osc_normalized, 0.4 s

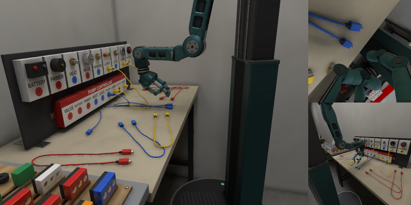R 261 -100 75, -70 10 -70, -70 9 71, 33, tips 0 27 114, 20 12 152, -21 12 152. Base. Camera 292 963 372, 3 -95 -30, -100 -1 -5

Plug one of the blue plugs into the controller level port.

[-0.007, 0.004, -0.059, -0.002, -0.008, -0.029, 0.55, 0.000, 0.000, 0.000, 0.000, 0.000, 0.000, 0.000, 0.000, 0.000, 0.000, 0.000, 0.000]
